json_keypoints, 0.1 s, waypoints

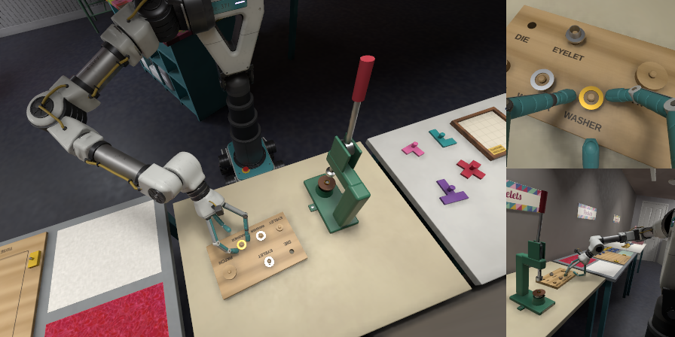R 606 -177 23, 55 28 -79, 5 -95 -30, 33, tips 0 -26 200, 23 14 199, -14 8 146. Camera 828 -137 765, -53 9 -84, 30 95 -8
{"arm": {"points": [539.2, -209.9, 117.1, 604.2, -151.2, 30.8, 607.1, -202.0, 14.9], "thumb": [0.0, -26.5, 199.7], "index": [23.0, 13.6, 199.4], "middle": [-13.6, 8.1, 146.0]}}

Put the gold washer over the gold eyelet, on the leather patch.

{"arm": {"points": [539.5, -210.5, 117.7, 604.6, -154.2, 30.7, 607.1, -200.1, 16.3], "thumb": [0.0, -23.5, 199.6], "index": [20.2, 11.8, 199.9], "middle": [-13.8, 7.6, 145.4]}}
